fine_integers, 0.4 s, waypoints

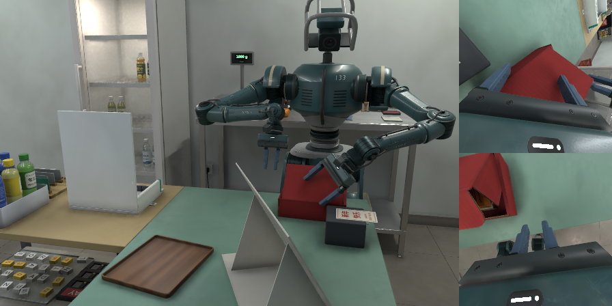R 346 -161 119, 35 0 -94, 10 -99 4, 27. L 500 25 102, 6 -71 -70, -62 -58 53, 96. Base. Camera 1738 147 559, -91 -31 -26, -32 95 -1
34607,-16056,11931,30685,1663,5490,2662,50020,2474,10183,22635,-7581,3893,9569,0,0,0

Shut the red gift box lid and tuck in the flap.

30740,-7828,15897,30883,-186,2713,3759,50022,2473,10146,22637,-7601,3902,9570,-10,-24,1
